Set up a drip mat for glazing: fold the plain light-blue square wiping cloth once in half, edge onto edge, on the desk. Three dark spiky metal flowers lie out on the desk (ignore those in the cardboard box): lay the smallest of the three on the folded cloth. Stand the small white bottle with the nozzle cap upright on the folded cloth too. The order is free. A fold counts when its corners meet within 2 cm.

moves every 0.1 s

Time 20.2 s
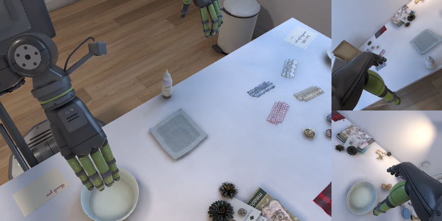C551 R467626324500600500562500421096t515488623i521606624m504606625r487607622l472604602e379596321 L522629437500600500439500580096t515512623i521394624m504394625r487393622l472396602e477628508

R499499500 L499499500
hold
L498499498
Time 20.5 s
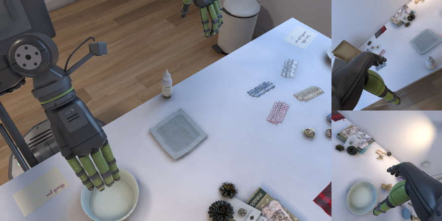C551 R467627324500600500562500421096t515488623i521606624m504606625r487607622l472604602e379596321 L522630437500600500439500580096t515512623i521394624m504394625r487393622l472396602e477628508

L498499496
L498500493499501500500e503502496
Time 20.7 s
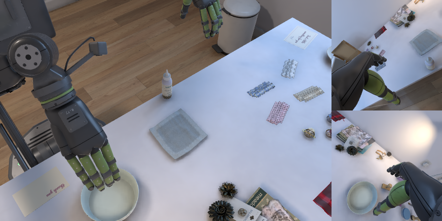C551 R467627324500600500562500421096t515488623i521606624m504606625r487607622l472604602e379596321 L522630437500600500439500580096t515512623i521394624m504394625r487393622l472396602e477627508

L497501489e504503494
L497502486499501501500e505502493
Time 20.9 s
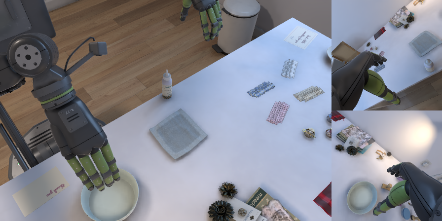C551 R467627324500600500562500421096t515488623i521606624m504606625r487607622l472604602e379596321 L522630434500600499440501580096t515512623i521394624m504394625r487393622l472396602e478628506

L497502484498501501500e505502493
L496502482498502501500e506502492
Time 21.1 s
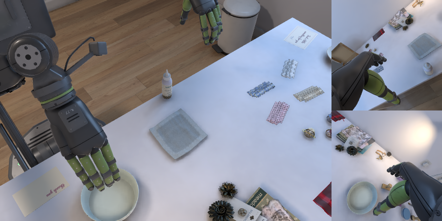C551 R467627324500600500562500421096t515488623i521606624m504606625r487607622l472604602e379595321 L521631430499600498441501581096t515512623i521394624m504394625r487393622l472396602e479628505

L495503479498502501500e507502491
L494503476498502501500e509501489
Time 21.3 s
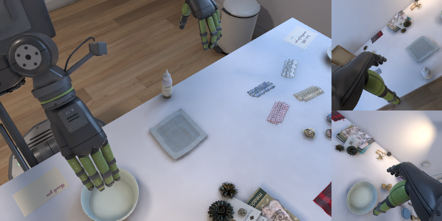C551 R467627324500600500562500421096t515488623i521606624m504606625r487607622l472604602e379595321 L521632426498600497442501581096t515512623i521394624m504394625r487393622l472396602e481628503

L493503475498502501500e509501488
L493502474498502501500e509500488
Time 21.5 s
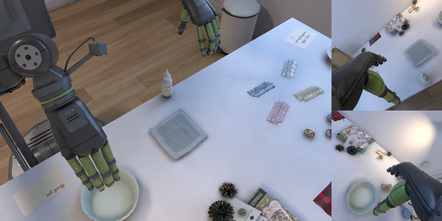C551 R467626324500600500562500421096t515488623i521606624m504606625r487607622l472604602e379596321 L519633420497600496443502582096t515512623i521394624m504394625r487393622l472396602e483628500

L492502473498502501500e510499487
L491502471498503501500e511498486
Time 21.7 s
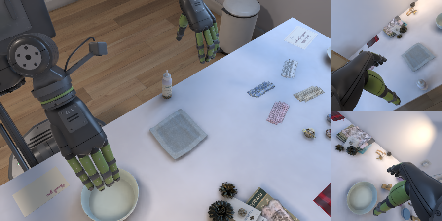C551 R467627324500600500562500421096t515488623i521606624m504606625r487607622l472604602e379596321 L518634415496600495444502583096t515512623i521394624m504394625r487393622l472396602e485628497

L490502471498503501500e511497486
L489502472e510496486
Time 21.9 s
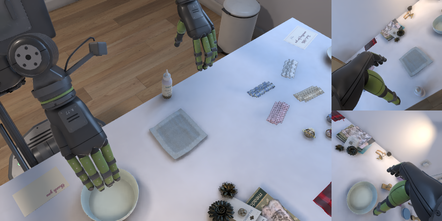C551 R467627324500600500562500421096t515488623i521606624m504606625r487607622l472604602e379596321 L516635407495600494446502584096t515512623i521394624m504394625r487393622l472396602e488626494

L488503473499502500500
L488502473499503500500e510493487
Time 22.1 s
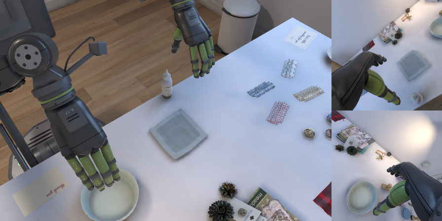C551 R467626324500600500562500421096t515488623i521606624m504606625r487607622l472604602e379595321 L513636402495600494448503585096t515512623i521394624m504394625r487393622l472396602e490625491

L488503474e510492487
L489503476500501499500e510491488
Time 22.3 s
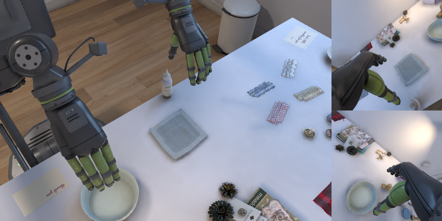C551 R467627324500600500562500421096t515488623i521606624m504606625r487607622l472604602e379595321 L511637396494600494449502586096t515512623i521394624m504394625r487393622l472396602e492623488

L489504479500501499500e509489489
L489504481500501499500e508488491
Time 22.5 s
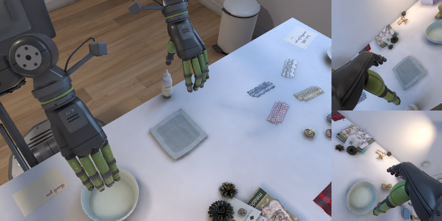C551 R467627324500600500562500421096t515488623i521606624m504606625r487607622l472604602e379596321 L509638392495600494449502586096t515512623i521394624m504394625r487393622l472396602e494621486

L490504483500501499500e507487492
L491505485501500499500e507486492
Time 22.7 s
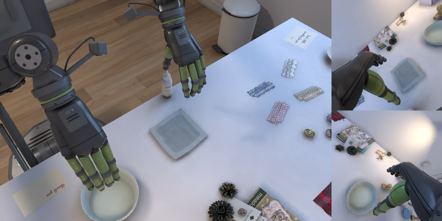C551 R467626324500600500562500421096t515488623i521606624m504606625r487607622l472604602e379595321 L508639389496600494450503586096t515512623i521394624m504394625r487393622l472396602e496618484

L492505488501500499500e506486493
L494505490501500499500e505487495
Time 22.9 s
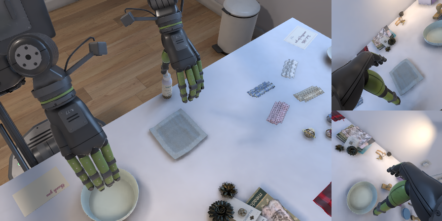C551 R467627324500600500562500421096t515488623i521606624m504606625r487607622l472604602e379595321 L506641386496600496449502586096t515512623i521394624m504394625r487393622l472396602e497615482

L495506492501499499500e505485496
L496506494501498498500e504487497
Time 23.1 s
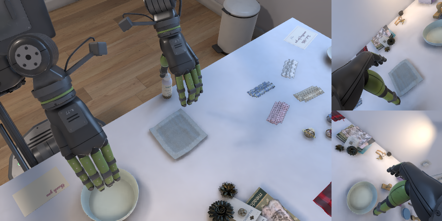C551 R467627324500600500562500421096t515488623i521606624m504606625r487607622l472604602e379595321 L505642384497600497448501586096t515512623i521394624m504394625r487393622l472396602e499612481

L496506496501498498500e503489498
L497506498e502488498
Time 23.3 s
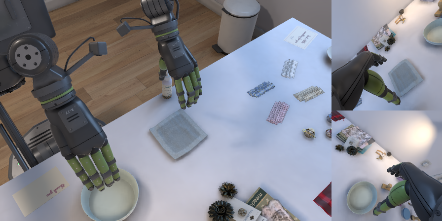C551 R467626324500600500562500421096t515488623i521606624m504606625r487607622l472604602e379595321 L505643384498600497448501585096t515512623i521394624m504394625r487393622l472396602e499610480

L499506499501498499500e502488499
L500505500501498499500e502488499
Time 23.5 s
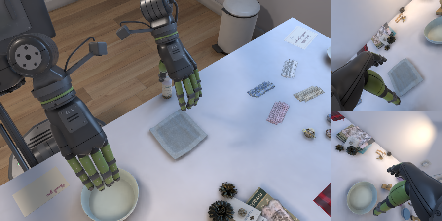C551 R467627324500600500562500421096t515488623i521606624m504606625r487607622l472604602e379595321 L505645383499600498446501584096t515512623i521394624m504394625r487393622l472396602e500607480

L500505500501498499500e501491499
L500505501501498499500e501492500
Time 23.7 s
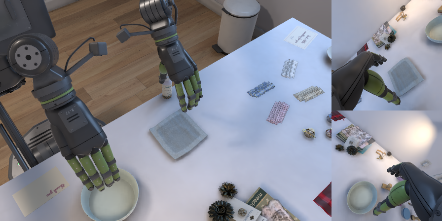C551 R467627324500600500562500421096t515488623i521606624m504606625r487607622l472604602e379596321 L505646383499600499445501584096t515512623i521394624m504394625r487393622l472396602e500605480

L500504502501498500500e501490501
L500504503501498500500e500495501
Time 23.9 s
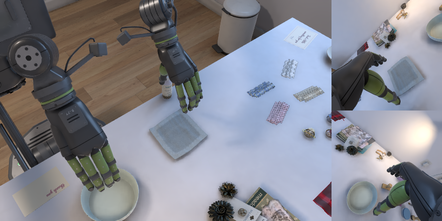C551 R467627324500600500562500421096t515488623i521606624m504606625r487607622l472604602e379596321 L506648384499600499444500583096t515512623i521394624m504394625r487393622l472396602e500603480

L500502502e500495501
L500502502500499499500e500495501
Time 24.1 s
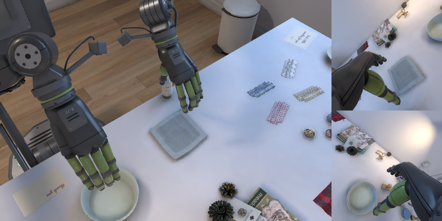C551 R467626324500600500562500421096t515488623i521606624m504606625r487607622l472604602e379595321 L506648384499600500443500582096t515512623i521394624m504394625r487393622l472396602e500602480

L501502502e500496501
L500500501500499500500
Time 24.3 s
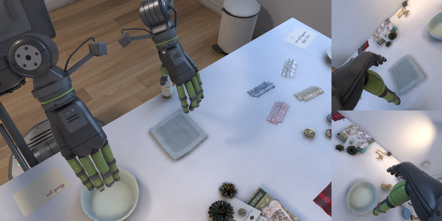C551 R467627324500600500562500421096t515488623i521606624m504606625r487607622l472604602e379596321 L506649385500600500442500582096t515512623i521394624m504394625r487393622l472396602e500601481

L499499501
hold
hold
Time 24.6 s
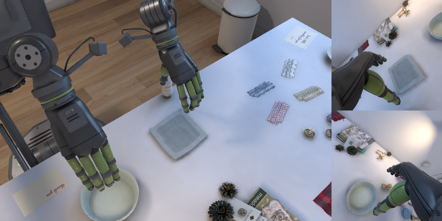C551 R467627324500600500562500421096t515488623i521606624m504606625r487607622l472604602e379596321 L506649385500600500442500581096t515512623i521394624m504394625r487393622l472396602e500601481

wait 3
L498498500
L497498500
hold
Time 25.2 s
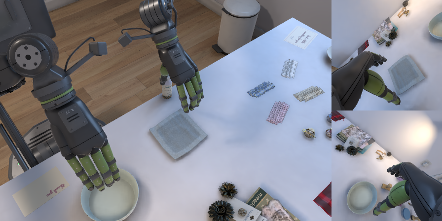C551 R467627324500600500562500421096t515488623i521606624m504606625r487607622l472604602e379596321 L506649385500600500442500581096t515512623i521394624m504394625r487393622l472396602e500601481

hold
Lt500499500i500501500m500501500r500501500l500501500
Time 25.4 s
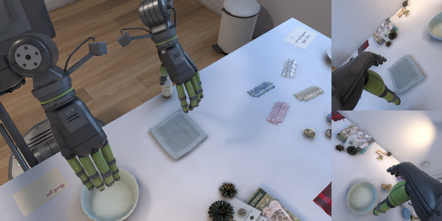C551 R467627324500600500562500421096t515488623i521606624m504606625r487607622l472604602e379596321 L506649385500600500442500581096t515512623i521394624m504394625r487393622l472396602e500601481

L498503500t500496501i500502501r500503500l500502501
L496507501t500485503i500507502m500505500r500506500l500504502
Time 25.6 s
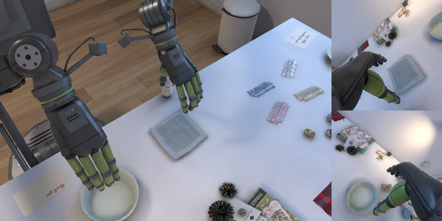C551 R467627324500600500562500421096t515488623i521606624m504606625r487607622l472604602e379596321 L506650385500600500442500581096t515509624i521396625m504395625r487395622l472397603e500601481

L495511501t500496501i500505501m500505500l500502501
L495513501t500496500i500506500m500505500r500505500l500501501
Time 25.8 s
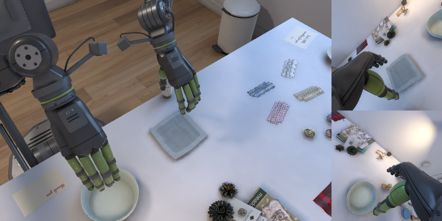C551 R467627324500600500562500421096t515488623i521606624m504606625r487607622l472604602e379596321 L505653385500600500442500581088t515503625i521401626m504399625r487399622l472399604e500602481

L494513500m500505500r500504500
L494513500500500499500t500495500i500502500m500502500r500505500l500505503
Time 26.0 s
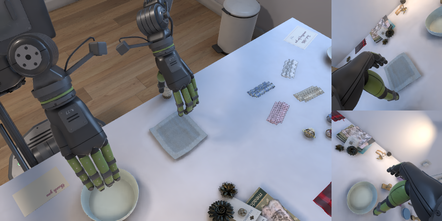C551 R467627324500600500562500421096t515488623i521606624m504606625r487607622l472604602e379596321 L504656385500600500442500581086t515503625i521403625m504401625r488402622l472399604e500603481

L495513500t500481501i500509501m500506500r500505500l501507503
L495513500t500496500i500505500r500505500
